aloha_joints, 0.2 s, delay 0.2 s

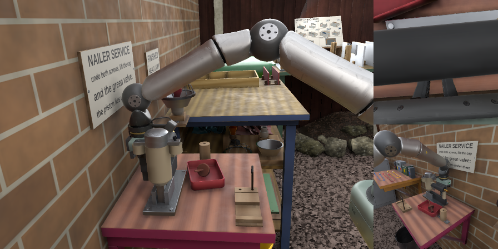R joints 29 55 36 71 -32 66 9, 668 -106 40, -3 0 -100, 0 100 0, 20. Torso joints 383. Camera 429 643 441, 15 -94 -32, -99 -13 -6
[0.503, 0.952, 0.625, 1.231, -0.550, 1.158, 0.151, 0.18, 0.383]

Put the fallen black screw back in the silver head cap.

[0.519, 0.925, 0.664, 1.214, -0.562, 1.202, 0.154, 0.17, 0.384]
